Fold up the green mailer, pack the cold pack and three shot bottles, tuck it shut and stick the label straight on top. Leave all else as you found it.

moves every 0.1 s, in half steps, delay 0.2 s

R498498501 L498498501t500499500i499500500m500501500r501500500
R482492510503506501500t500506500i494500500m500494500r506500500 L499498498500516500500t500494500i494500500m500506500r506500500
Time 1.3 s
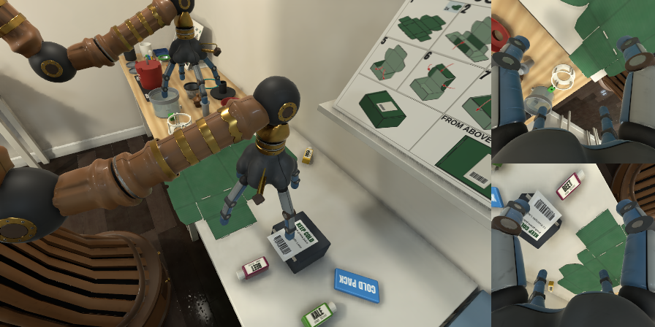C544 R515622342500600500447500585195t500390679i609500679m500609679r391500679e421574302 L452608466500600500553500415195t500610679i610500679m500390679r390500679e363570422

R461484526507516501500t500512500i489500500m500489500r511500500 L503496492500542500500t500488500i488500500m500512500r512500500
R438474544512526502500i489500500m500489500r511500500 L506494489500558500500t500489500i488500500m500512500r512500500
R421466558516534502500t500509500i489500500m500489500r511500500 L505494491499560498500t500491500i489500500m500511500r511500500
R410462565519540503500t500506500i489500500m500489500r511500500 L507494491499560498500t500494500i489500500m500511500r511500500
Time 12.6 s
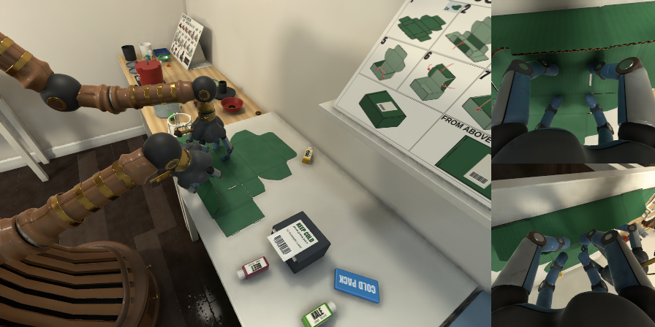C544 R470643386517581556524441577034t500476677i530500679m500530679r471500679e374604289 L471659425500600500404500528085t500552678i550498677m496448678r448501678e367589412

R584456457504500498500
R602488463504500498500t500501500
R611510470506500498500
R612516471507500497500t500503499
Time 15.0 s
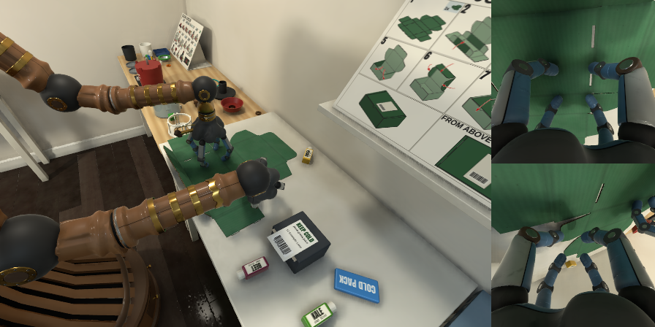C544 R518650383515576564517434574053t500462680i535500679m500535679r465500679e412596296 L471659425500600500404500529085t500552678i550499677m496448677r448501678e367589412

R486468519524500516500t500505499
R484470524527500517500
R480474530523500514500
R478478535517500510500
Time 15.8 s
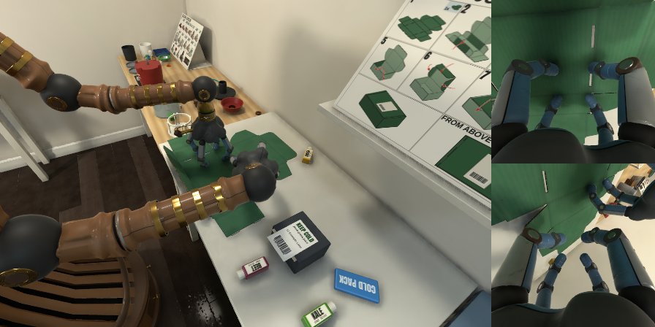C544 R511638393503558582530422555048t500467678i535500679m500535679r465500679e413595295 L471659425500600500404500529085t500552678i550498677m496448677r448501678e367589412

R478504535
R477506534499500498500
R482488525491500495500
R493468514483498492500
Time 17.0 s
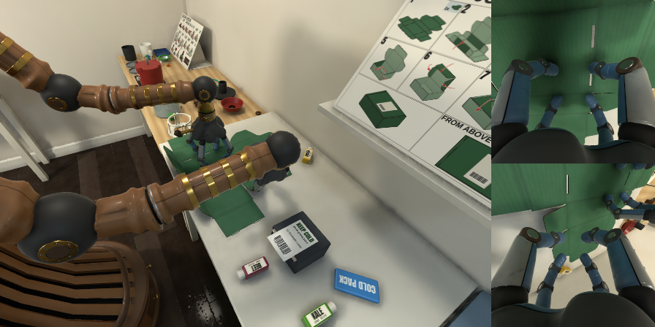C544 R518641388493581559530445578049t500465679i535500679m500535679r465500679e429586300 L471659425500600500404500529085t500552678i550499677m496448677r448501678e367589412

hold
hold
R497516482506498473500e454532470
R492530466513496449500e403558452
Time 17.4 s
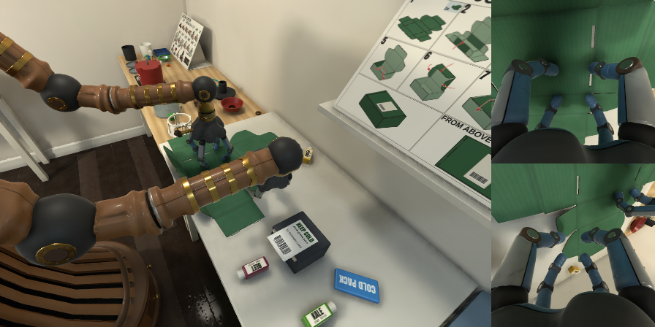C544 R520643385495582557533448578049t500465679i535500679m500535679r465500679e429586299 L471659425500600500404500529085t500552678i550498677m496448677r448501678e367589412

R486536473511498460500
R491534495505500482500
R497536508
R496536511
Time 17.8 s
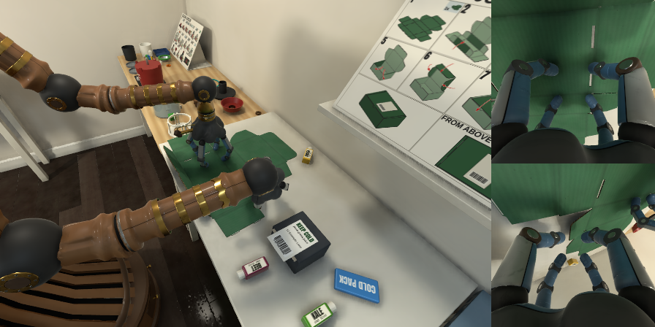C544 R519649380514577562517436575049t500465679i535500679m500535679r465500679e416594293 L470659425500600500404500529085t500552678i549498677m496447678r448500678e367589412

R489524516
R483508522
R486500519
hold
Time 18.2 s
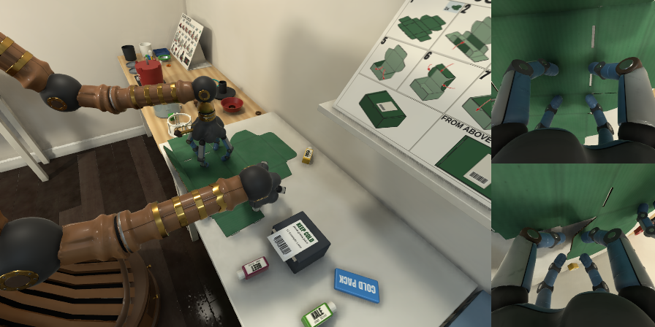C544 R518655383514577563517436575049t500466679i535500679m500535679r465500679e414595293 L471659425500600500404500529085t500552678i549498677m496448677r448501678e367589412

R496492502
R498482501
R498474501503500503500
R498472501509500505500
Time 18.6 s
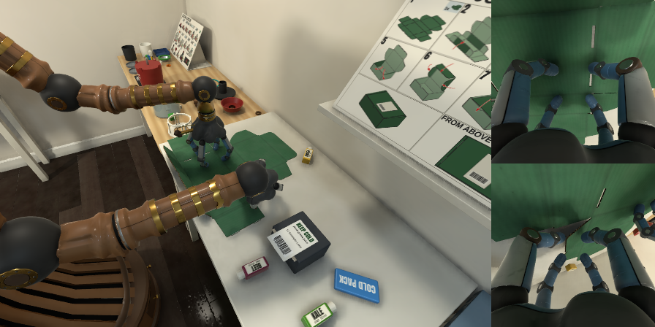C544 R517654384515577562517436575049t500466679i535500679m500535679r465500679e413595294 L471659425500600500404500529085t500552678i549498677m496448677r448501678e367589412

R499470503515500509500
R498468505518500512500
R495466509523500512500
R492464512526500515500
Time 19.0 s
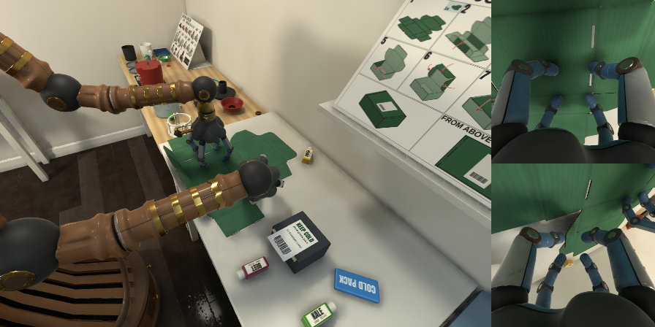C544 R517647385511572568521431570050t500465679i535500679m500535679r465500679e414595293 L471659425500600500404500529085t500552678i549498677m496448677r448501678e367589412

R488468518522498515500
R483474527516498511500
R479480533511500506500
R478486535509500505500
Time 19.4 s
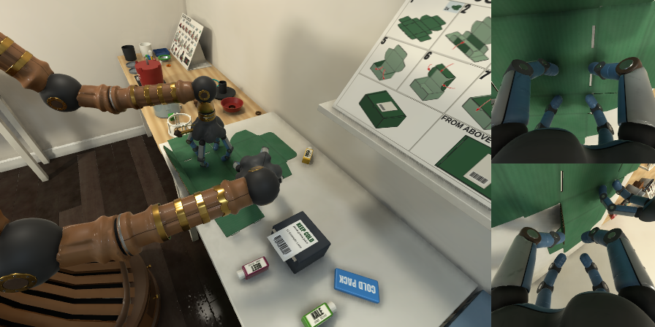C544 R515640388504561579528424558050t500465679i535500679m500535679r465500679e415594293 L471659425500600500404500529085t500552678i549498677m496448677r448501678e367589412

R476492536506500504500
R476496536
R476502536
R477508534t500501499
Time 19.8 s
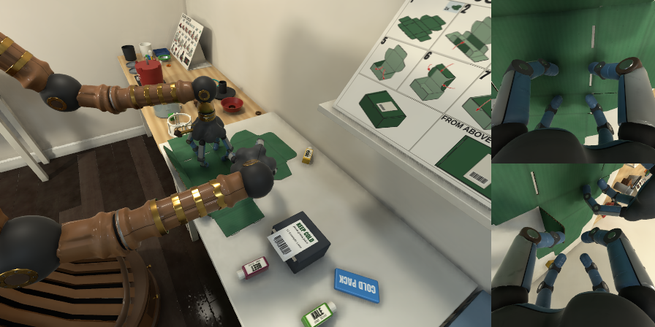C544 R510637396502557582531422554050t500465679i535500679m500535679r465500679e414595294 L471659425500600500404500529085t500552678i549498677m496448677r448501678e367589412

R481494528494500496500
R490472517485500491500
R513474494476492495500
R537496469469484505500
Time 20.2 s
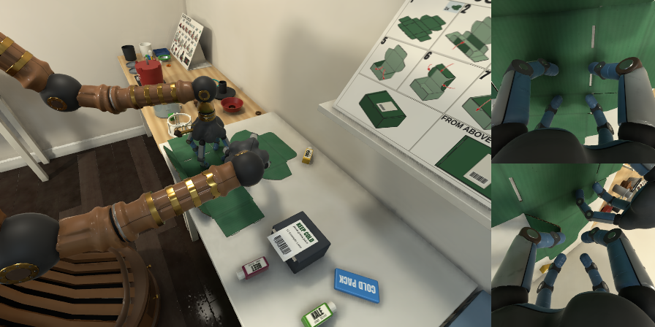C544 R506636402503560580529423556049t500466678i535500679m500535679r465500679e412595296 L471659425500600500404500529085t500552678i550498677m496448677r448501678e367589412

R553512451465484511500t500499501
R552520445468488512500
R545526442474502511500
R538534442482516508500
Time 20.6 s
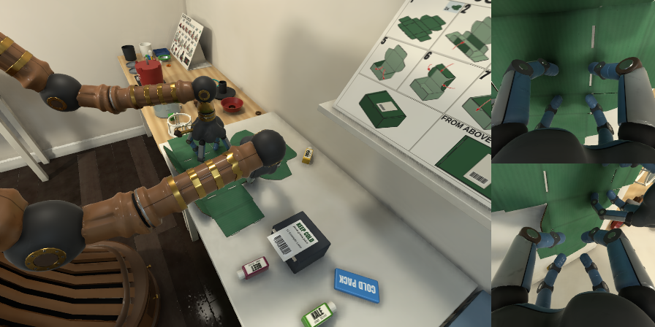C544 R514637395494576565524438575050t500465679i535500679m500535679r465500679e424589299 L471659425500600500404500529085t500552678i550498677m496448677r448501678e367589412

R522526460491516504500
R508510483496508500500
hold
R499500503
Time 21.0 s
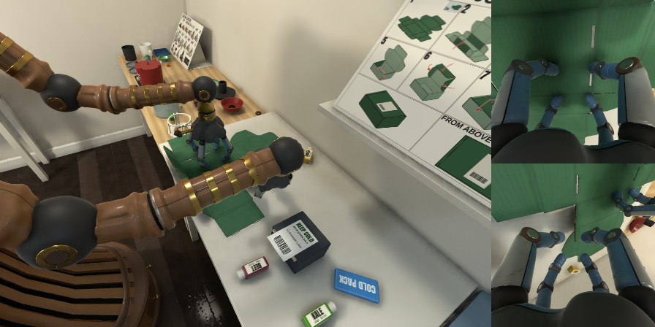C544 R520643384495582557534448578050t500465679i535500679m500535679r465500679e431585298 L471659425500600500404500529085t500552678i549498677m496448677r448501678e367589412

hold
hold
R493508509495500498500t500505500i495500500m500495500r504500500 L489504494t500502501
R488518518491502495500t500510500i489500500m500490500r510500500 L486484488500500500500t500503501i506502501m504497501r497499501
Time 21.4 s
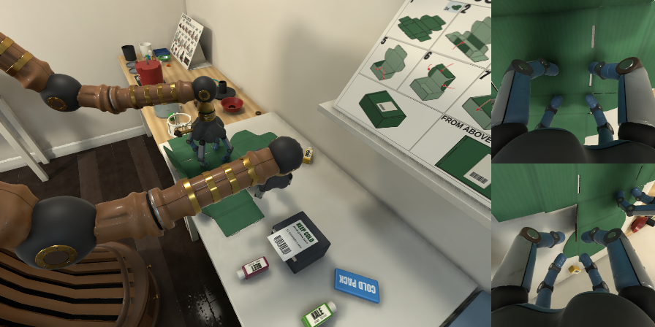C544 R521643384495582556533448579050t500465679i535500679m500535679r465500679e430586298 L471659425500600500404500529085t500552678i550498677m496448677r448501678e367589412

R483524522492502497500t500512500i487500500m500488500r512500500 L468476466499494498500t500503500i506501501m503496501r497500501
R483526521t500513500i487500500m500487500r512500500 L451480443499490498500t500503500r497500500
R481530521t500503499i496500498m500496498r503500499 L454508448500492500500
R482530519499500498500t500509495i486500493m500486493r513500493 L472528471501494502500
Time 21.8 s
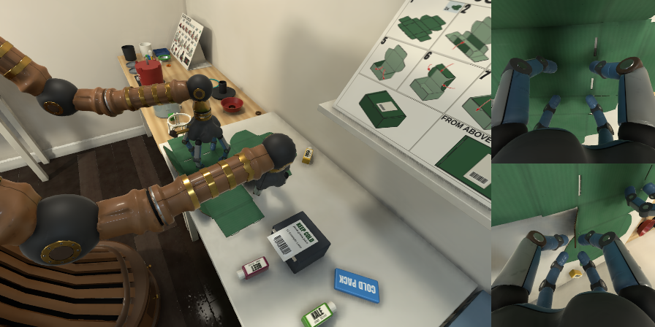C544 R519648388497585552533451581030t500475679i525500680m500525679r474500679e429586299 L466656419500600500403500526091t500555679i555500679m500445679r445500679e363591410

R486516519491498493500t500503500i496500500m500496500r504500500 L486534488i501500500r499500500
R489502520481498486500t500506498i493500497m500493497r507500497 L494528496
R489494520478498483500t500510496i487500493m500487493r513500493 L492530497
R488494518476498484500t500517490i477500485m500477485r523500485 L492530497500500500500i502499501m500498501r499500501
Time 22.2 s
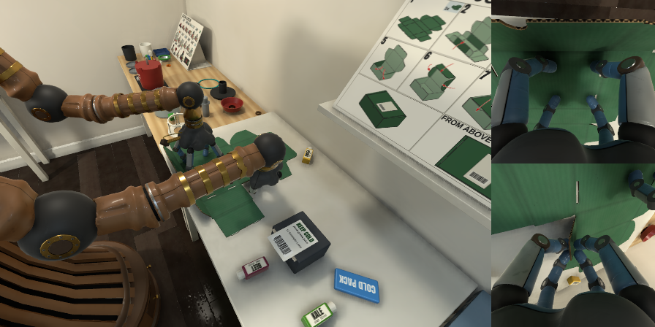C544 R516652392500588548531454583013t500483677i515500677m500516677r483500677e428587302 L461659414500600500402500522093t500557679i556501678m500444678r443500678e357594406

R490494517476496484500t500513493i482500489m500483490r518500490 Li503499501
R490494517476496484500t500510494i485499491m500486492r513501493 Lt500501501i503499502m501498501
R490494517478498483500t500508495i487499492m500487493r511502494
R488494518478498485500t500507496i489499494m500489494r509502495 Li504498502
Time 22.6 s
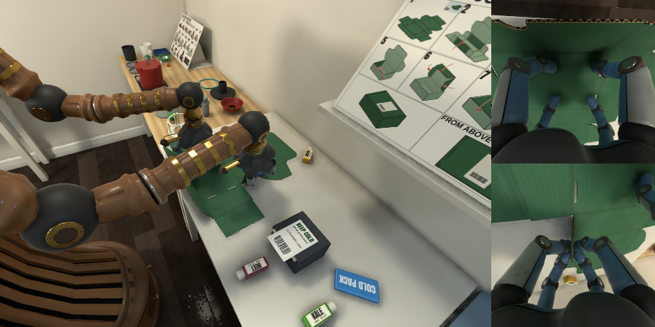C544 R514651395510594532524466591004t500487676i511501675m500511674r488499674e427586305 L461659414500600500402500522094t500557678i556501678m500444678r443500678e357594406

R492494512485498491500t500506497i490499495m500491495r507502496 Lm501497502r499500502
Rt500505497i491499495m500492495r506502497 Lt500501501
Ri492499495m499493496r505502497 Li505498502
Rt500504497i493499496m499494497r504503498 L492530497m501496502r498500502
